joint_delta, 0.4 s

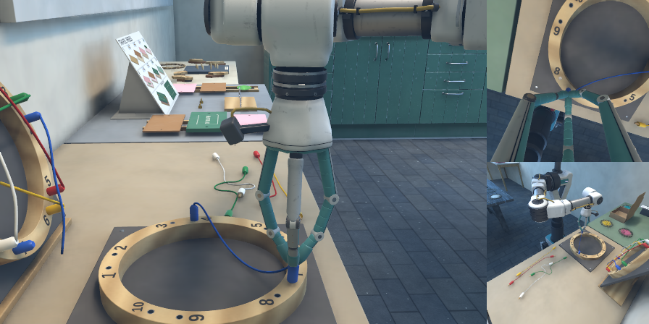R joints 95 38 -86 116 -91 93 -3, 430 -64 840, 0 0 -100, -18 -98 0, 0, tips 0 -5 200, 4 4 201, -5 4 201. Torso joints 243. Base. Camera 506 465 1145, -2 -95 -32, -100 3 0

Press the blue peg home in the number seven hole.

R492502495500491494498500t500508498i489492495m510493496 T499 B500500500
